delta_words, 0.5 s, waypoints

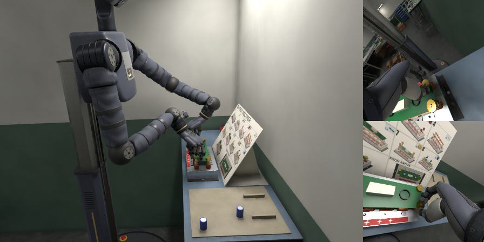R 47 518 1004, -1 100 0, 90 1 -43, 16, tips 12 31 123, 23 63 125, 7 63 125, -10 43 56, -22 42 51. L 47 519 1220, -1 100 -1, 100 1 9, 17, tips 15 -31 124, 24 -64 125, 6 -62 125, -10 -43 56, -22 -42 51. Base. Camera 1475, -1 32 95, 100 4 0

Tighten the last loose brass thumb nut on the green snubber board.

R down 1 away 2 cw 12 close 16t515522492i498486495m498488495r500500500l500500500 L up 1 away 1 tipaway 0 close 15t503486496i499508498m500508497r500500500l500500500 B500500500
